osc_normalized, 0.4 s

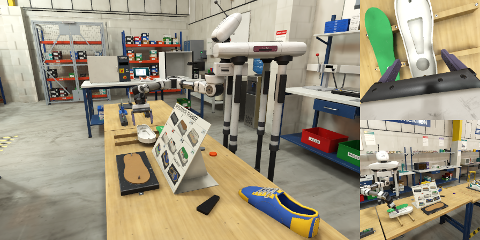R 711 176 88, -18 41 -90, 93 38 -1, 104. Base. Camera 381 1564 513, 6 -96 -28, -100 -6 -1

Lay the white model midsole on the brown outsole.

[-0.033, 0.071, -0.161, 0.004, -0.014, -0.014, -0.89, 0.000, 0.000, 0.000]
